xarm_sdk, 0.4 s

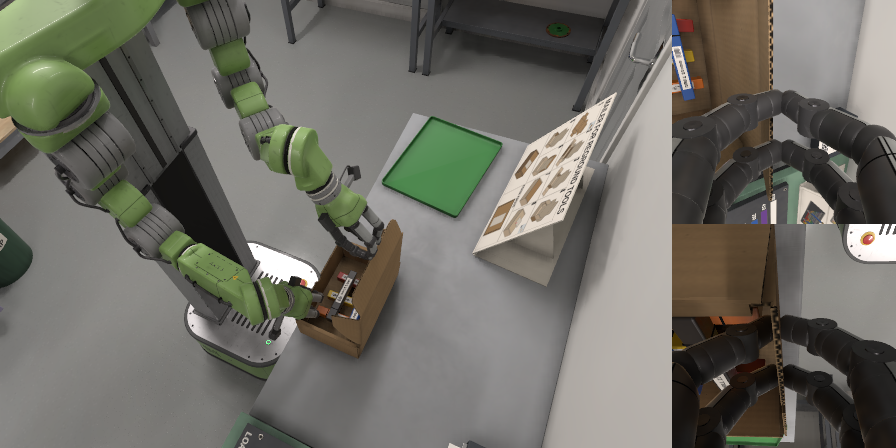R 402 -130 856, 4 47 -88, -100 1 -4, 0, tips 18 -9 145, 18 3 145, -18 4 145, -18 -9 146. L 547 -74 1111, 52 -1 -86, 86 0 52, 0, tips 19 3 146, 18 -6 147, -18 -6 146, -18 3 146. Base. Camera 755 -497 1900, -31 47 -83, 90 44 -9
right.set_servo_cartesian([402.5, -130.5, 855.5, -177.7, 28.1, -89.4])
right.set_gripper_position(0)
right.move_thumb(18.5, -9.5, 144.9)
right.move_index(18.4, 3.1, 144.6)
right.move_middle(-18.4, 3.8, 145.1)
right.move_ring(-18.4, -8.7, 146.1)
left.set_servo_cartesian([546.6, -74.1, 1111.1, 148.8, 0.3, 89.5])
left.set_gripper_position(0)
left.move_thumb(18.5, 3.2, 146.1)
left.move_index(18.4, -6.2, 146.8)
left.move_middle(-18.4, -6.0, 146.0)
left.move_ring(-18.4, 3.5, 146.2)
base.move(0.0, 0.0, 0.0)

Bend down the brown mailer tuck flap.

right.set_servo_cartesian([402.4, -130.6, 855.9, -177.7, 28.1, -89.4])
right.move_thumb(18.5, 11.5, 133.0)
right.move_index(18.4, -24.8, 125.0)
right.move_middle(-18.4, -25.3, 126.0)
right.move_ring(-18.4, 26.2, 123.9)
left.set_servo_cartesian([544.1, -75.2, 1085.5, 149.8, 0.2, 89.6])
left.move_thumb(18.5, -18.8, 133.1)
left.move_index(18.4, 27.8, 124.8)
left.move_middle(-18.4, 25.5, 125.5)
left.move_ring(-18.4, -27.5, 125.2)
